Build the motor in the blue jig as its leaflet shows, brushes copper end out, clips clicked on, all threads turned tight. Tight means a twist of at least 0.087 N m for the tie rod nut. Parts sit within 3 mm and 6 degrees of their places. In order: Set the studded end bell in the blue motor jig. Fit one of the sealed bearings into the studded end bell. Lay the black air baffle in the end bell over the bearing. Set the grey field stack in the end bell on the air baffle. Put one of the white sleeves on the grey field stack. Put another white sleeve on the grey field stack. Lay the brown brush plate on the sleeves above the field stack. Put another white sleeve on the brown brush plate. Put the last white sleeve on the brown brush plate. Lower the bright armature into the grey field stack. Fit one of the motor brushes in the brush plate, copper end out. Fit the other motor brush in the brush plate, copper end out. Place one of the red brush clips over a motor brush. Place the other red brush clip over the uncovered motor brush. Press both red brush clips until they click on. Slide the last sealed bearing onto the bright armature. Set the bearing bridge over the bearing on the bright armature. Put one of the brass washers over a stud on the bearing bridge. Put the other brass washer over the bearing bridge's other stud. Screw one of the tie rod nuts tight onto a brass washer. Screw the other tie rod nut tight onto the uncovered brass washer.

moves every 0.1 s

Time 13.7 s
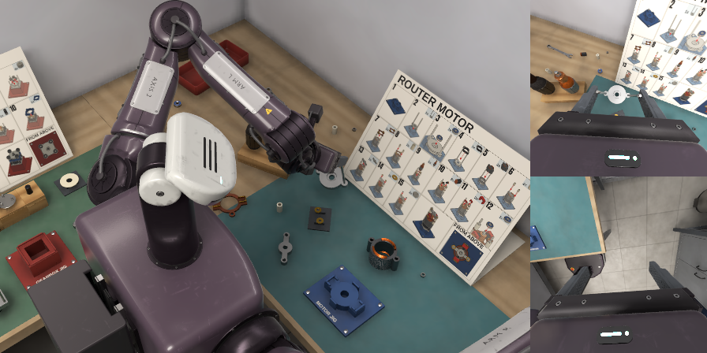C549 R599733334500600500558500418110e527662307 L534768498542567561582500443075e458683498

L510498447496508503500e530475467
L508499446495508504500e524475466
L506499445495508504500e522482470
L505498445495508504500e520492477
L504498446494507505500e517490475
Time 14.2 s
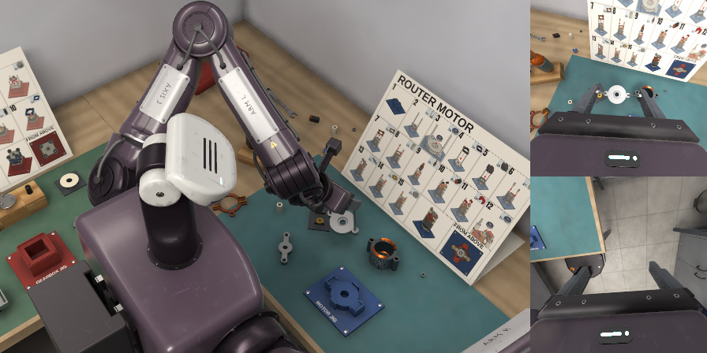C549 R599733334500600500558500418110e527662307 L538768468545576548572501431075e471672481

L503499446493507506500e515487470
L502501446494507506500e516493474
L501504449494507505500e517501480
L501507454495506505500
L500507467496504504500
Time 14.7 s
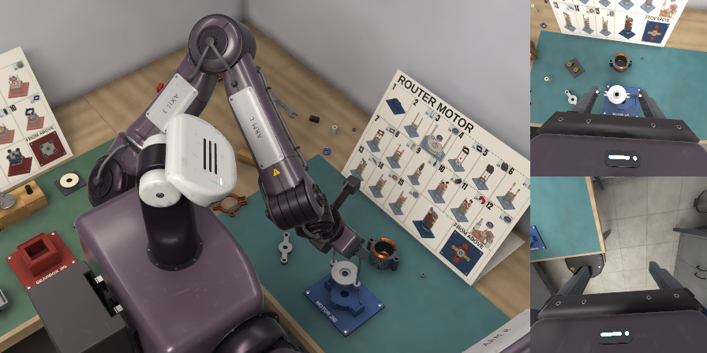C549 R599733334500600500558500418110e527662307 L540770439540585534563501423075e480669468

L499506480497503502500
L499503492
L498500498
L498498500500500500500
hold
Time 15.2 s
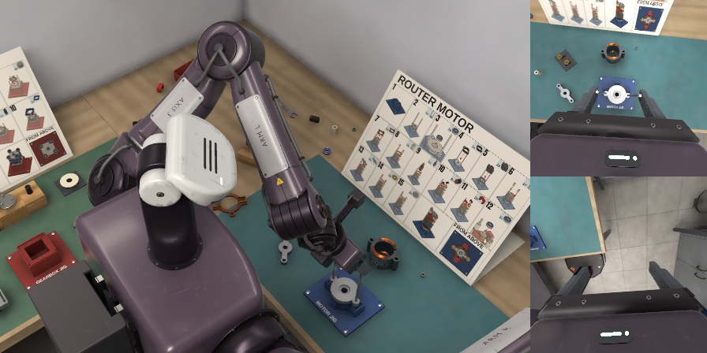C549 R599733334500600500558500418110e527662307 L540772434539587530561500421075e483670466

L499499500
L499500501
L499501502
L498501502
L498501502500499500500
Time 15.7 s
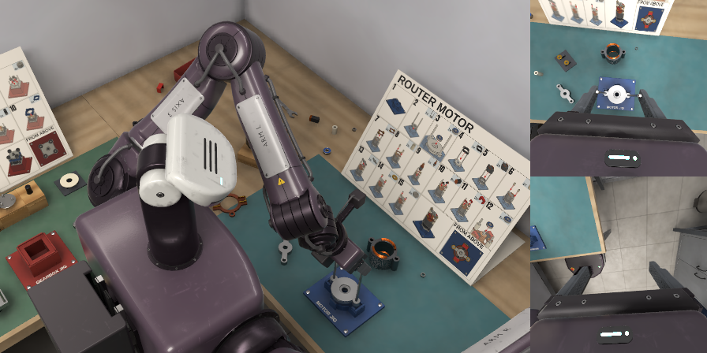C549 R599733334500600500558500418110e527662307 L540772434539587530561500421075e483671466

hold
hold
hold
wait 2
L497500501
L497500502
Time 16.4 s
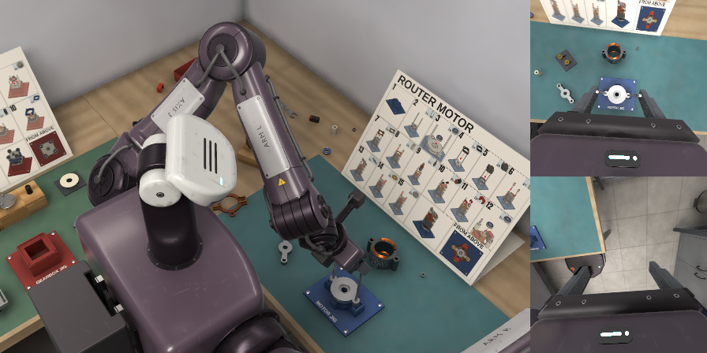C549 R599733334500600500558500418110e527662307 L540773435539587531562500422075e483671466

hold
hold
hold
L499499499
hold
hold
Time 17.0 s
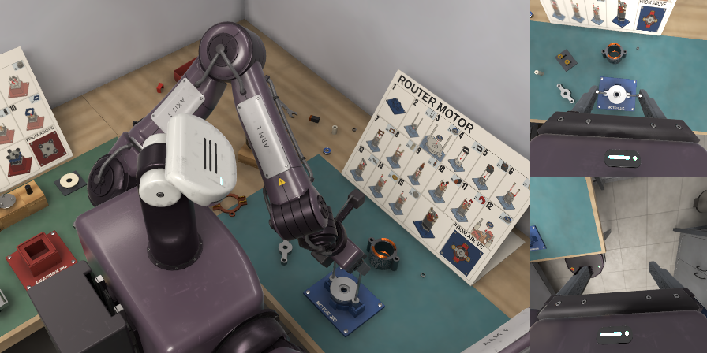C549 R599733334500600500558500418110e527662307 L540773435539587531562500422075e483671466

L498498500
hold
hold
hold
L499502500
L499504500
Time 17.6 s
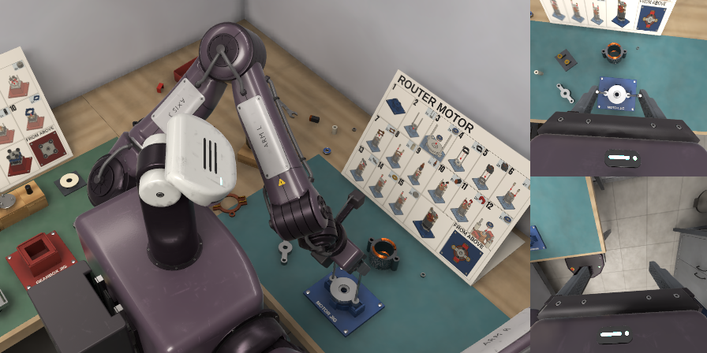C549 R599733334500600500558500418110e527662307 L540774435539587531562500422075e483671466

L498505500
L498499500
hold
hold
hold
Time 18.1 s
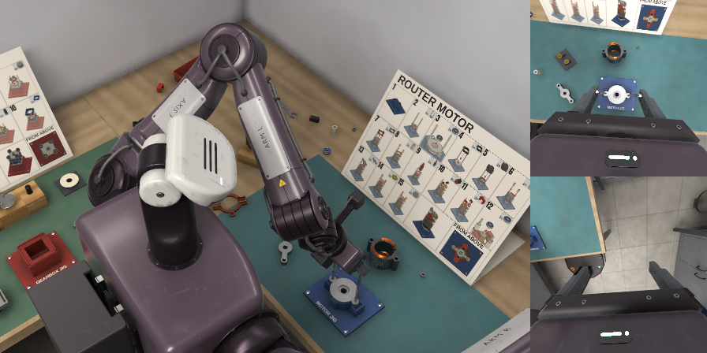C549 R599733334500600500558500418110e527662307 L540774435539587531562500422075e484671466

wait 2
L498500500
L498501500
hold
L498501500
hold
L498501499
hold
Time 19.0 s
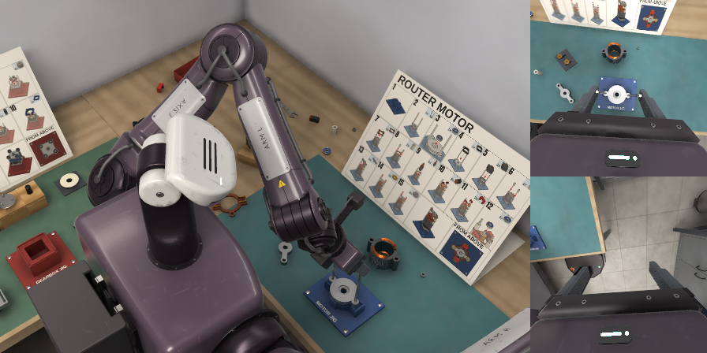C549 R599733334500600500558500418110e527662307 L540774435539587531562500422075e484671466

L499501499
L500501500
hold
L499501501
L499501501500500499500
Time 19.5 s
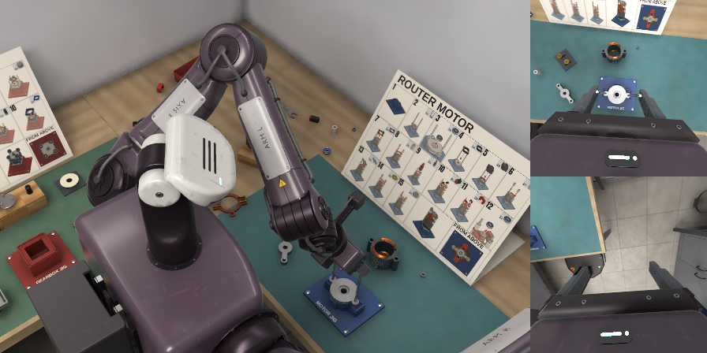C549 R599733334500600500558500418110e527662307 L540774435539587531562500422075e484672466

L498501502
hold
L497501501
L497501500
L497501499
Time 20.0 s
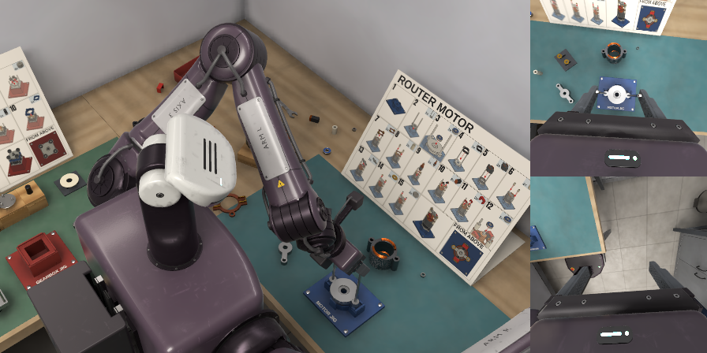C549 R599733334500600500558500418110e527662307 L539774435540586531562500422075e484671466

L498501499
L499501499
L500501499
L500501500
L500501501
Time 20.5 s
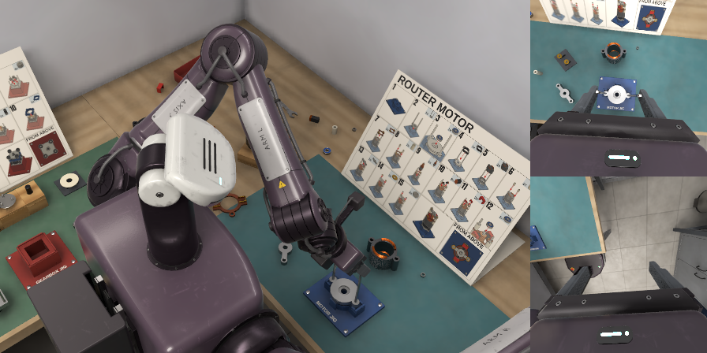C549 R599733334500600500558500418110e527662307 L540774434539587531562500422075e484671466

hold
L499501502
L498501502
L497501502
L497501501
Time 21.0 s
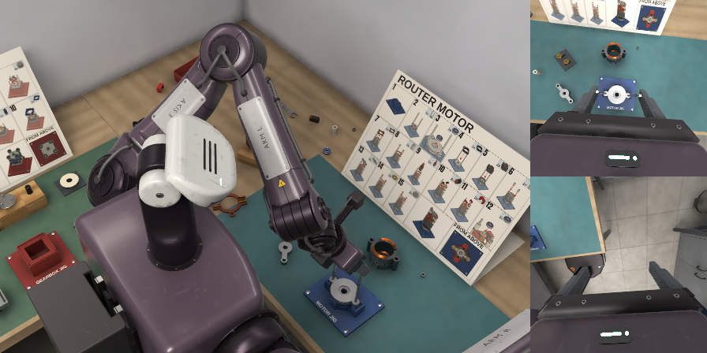C549 R599733334500600500558500418110e527662307 L540774435539587531562500422075e484672467

L498501500
hold
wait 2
L498502501
L498505501
L498507502
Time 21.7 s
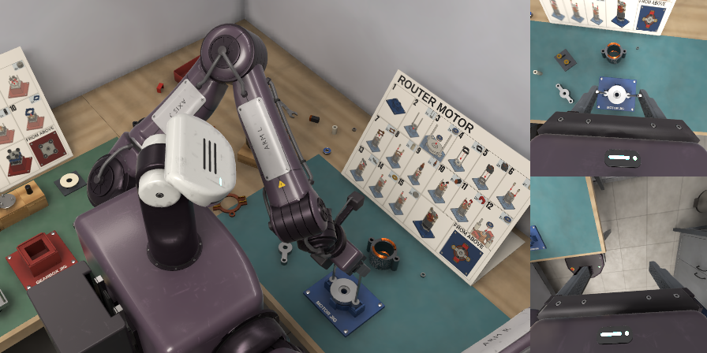C549 R598733334500600500558500418110e527662307 L540774434539586531562500422075e484672466

L499499500
L498499500
hold
hold
hold
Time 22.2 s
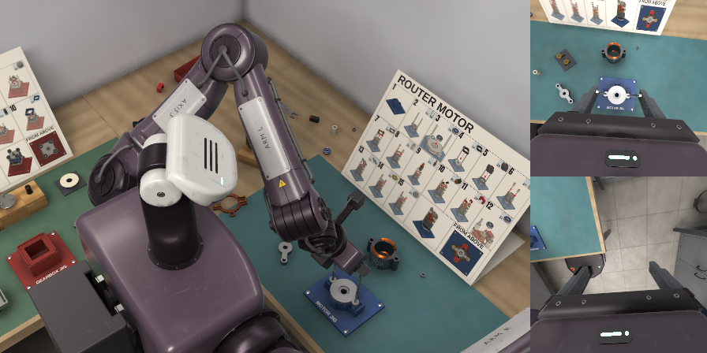C549 R599733334500600500558500418110e527662307 L540774434539587531562500422075e484672466

L498499500
hold
L500498502
L500497503
L500497502
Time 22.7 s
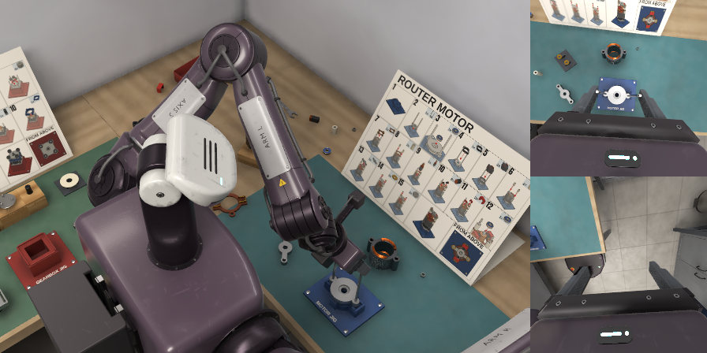C549 R599733334500600500558500418110e527662307 L540774435539587531562500422075e484672467

hold
L498498500500500500500
L498499500
hold
L499500500
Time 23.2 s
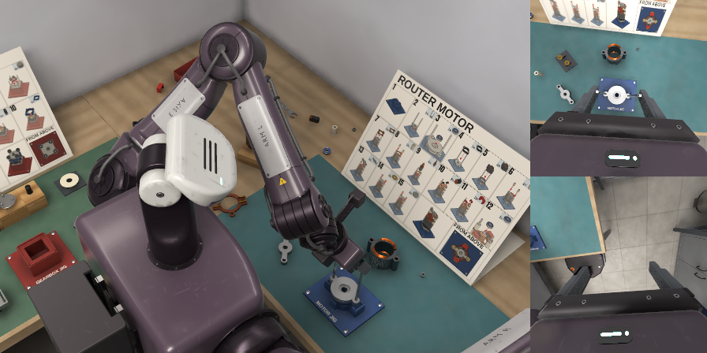C549 R599733334500600500558500418110e527662307 L540773435539587531562500422075e483671467

L499500499
L499501499
L498503500
L498504500
L498503500
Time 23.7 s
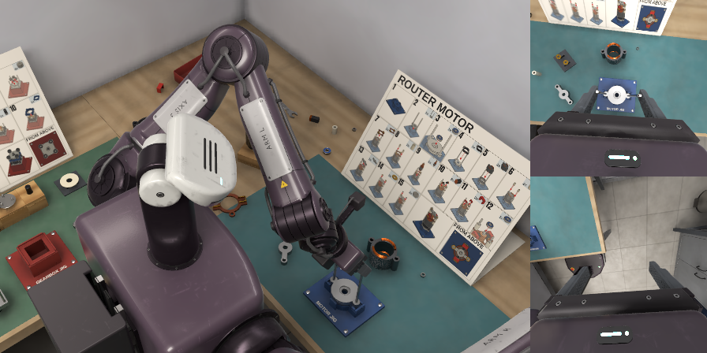C549 R599733334500600500558500418110e527662307 L540775435539587531562500422075e485672466

L498502500
hold
hold
L498500500499500501511
hold
hold
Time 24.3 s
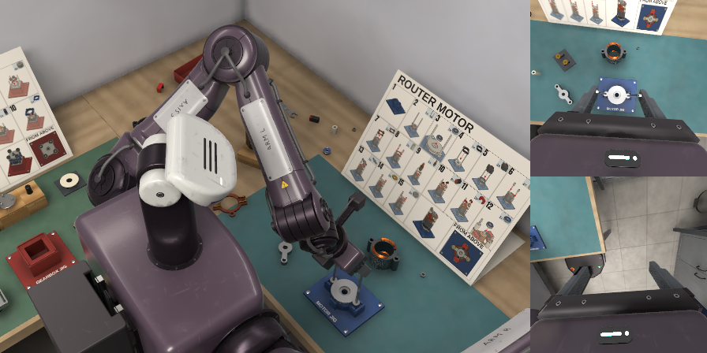C549 R599733334500600500558500418110e527662307 L540775435539587531562500422076e485673467

hold
hold
hold
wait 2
L499495500
L499490500
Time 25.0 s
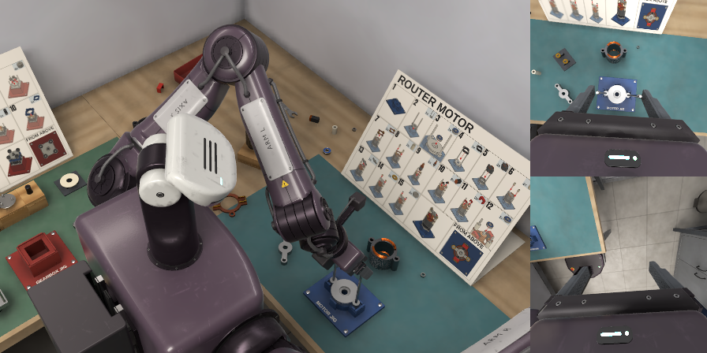C549 R599733334500600500558500418110e527662307 L540775435538587531562500422086e484672467

L499482502
L498475505500501499500
L498474514500504499500
L498478526500507500500
L498490539500511500500e466500534
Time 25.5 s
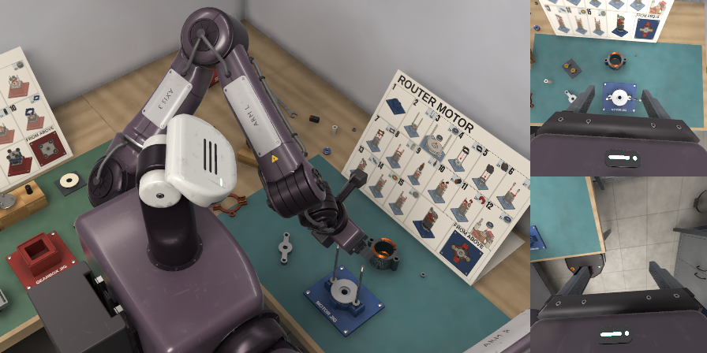C549 R599733334500600500558500418110e527662307 L540763441541587528557500418086e474668475

L497502549501514499460
L497510553500515499460
L498515553500515500460
L498517553501515499460
L498516553501515499500e459535534
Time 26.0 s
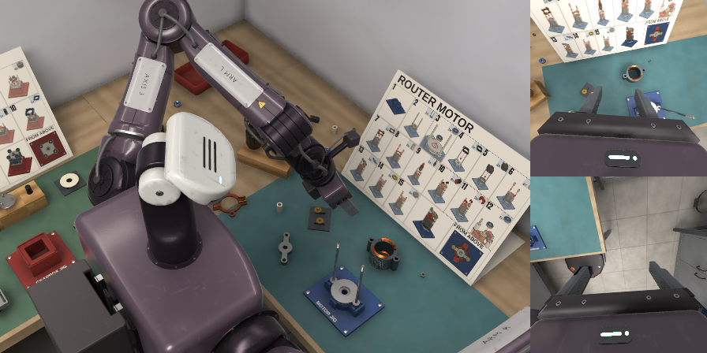C549 R599733335500600500558500418110e527662307 L540768466547587517535500406059e452678498

L497516552500515499500e459544532
L497517553500515499500e463544525
L497518554501515499500e470540517
L497519553501515499500
L498519552500515499500
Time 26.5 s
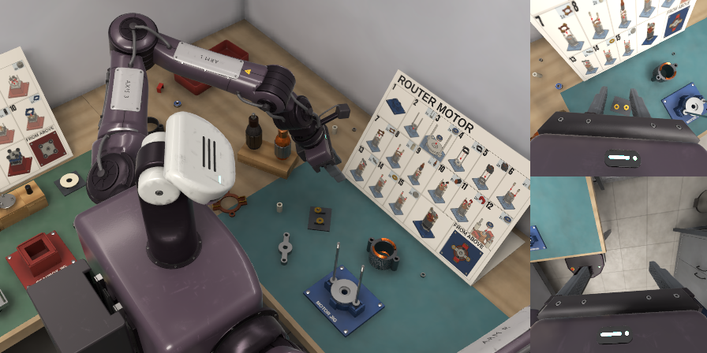C549 R598733334500600500558500418110e527662307 L540779499551586502505499400041e433700510

L498519551500515499500e496518504
L498519551501514499500e503517504
L498520551501514499500e512514503
L498523549500514499500e519515503
L498527545500513500500
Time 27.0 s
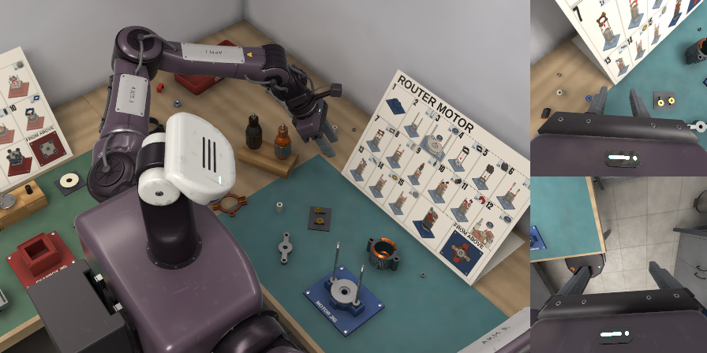C549 R598733334500600500558500418110e527662307 L540791527551585488478499402041e435708512

L499530540501512499500
L499531534501510499500
L498524524500506500500
L498514515500504500500
L498506507
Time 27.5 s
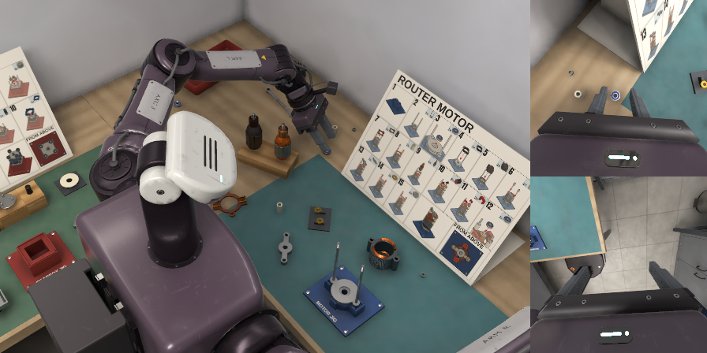C549 R599733335500600500558500418110e527662307 L539805544548585479462499408041e449716511

hold
L499499499
hold
hold
hold
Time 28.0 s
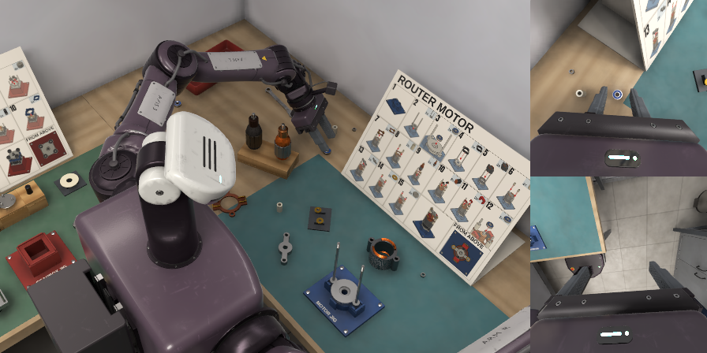C549 R598733334500600500558500418110e527662307 L539806544549585479462499408041e449716511

L500499499
hold
hold
hold
L500503499
L500507500501500499500
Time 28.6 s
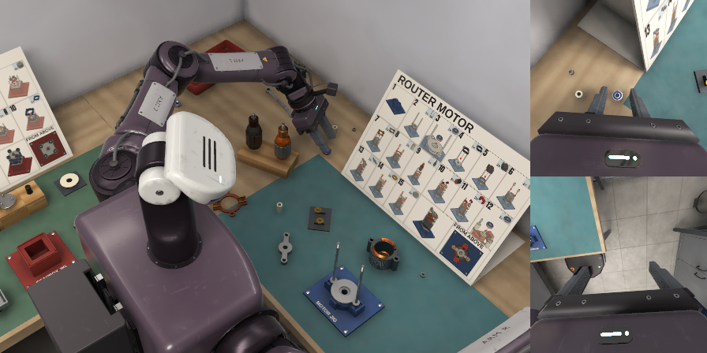C549 R598733334500600500558500418110e527662307 L540807544549585479462499408041e450716511

L500511500
L499512500
L499510499
L499506499
L499503499
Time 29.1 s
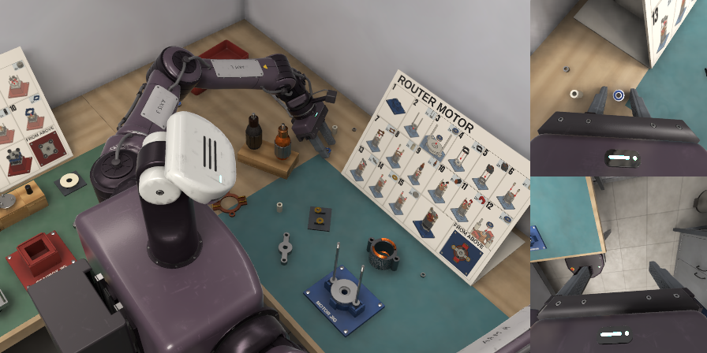C549 R598733334500600500558500418110e527662307 L540812544549585480462500408041e451720511

hold
hold
L499499499500499500460
hold
hold
hold
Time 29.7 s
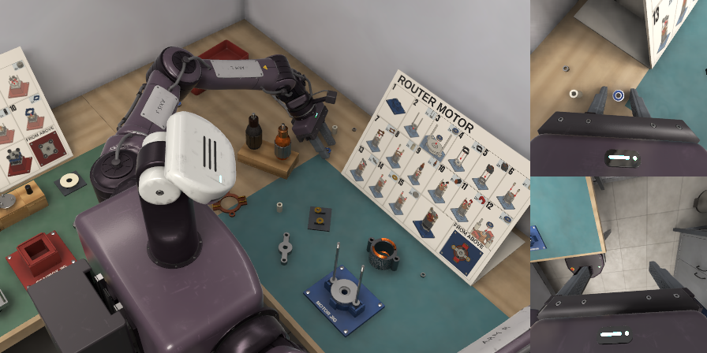C549 R598733334500600500558500418110e527662307 L540812544549585480463500407040e451720511

hold
hold
hold
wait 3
L499494499
L499487498
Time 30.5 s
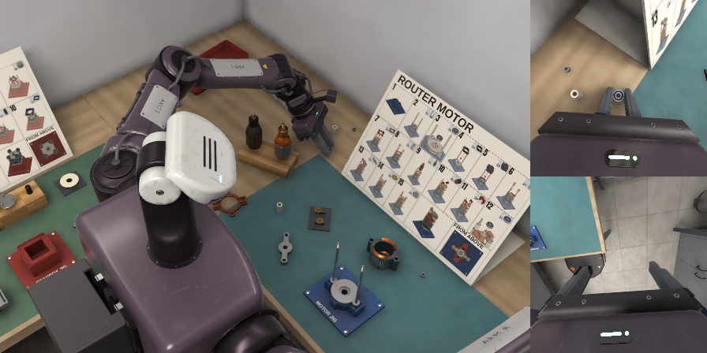C549 R599733335500600500558500418110e527662307 L540811544549585480463500407021e450719511

L499477492500499500500
L498469485500496500500
L497462475500493500500
L497460466500492500500
L498463458500490500500
